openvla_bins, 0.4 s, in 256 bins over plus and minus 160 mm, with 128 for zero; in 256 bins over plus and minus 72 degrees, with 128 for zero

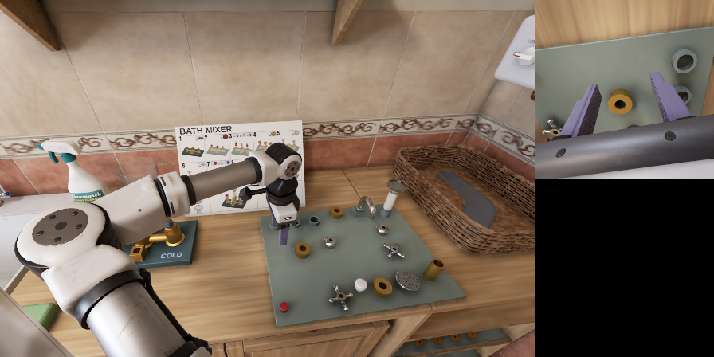R 31 141 633, 0 79 61, -24 -59 77, 59. Base. Head 28 37. Camera 1472, 0 -80 -61

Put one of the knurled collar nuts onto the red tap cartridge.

173 147 137 128 112 115 136 128 128 128 128 128
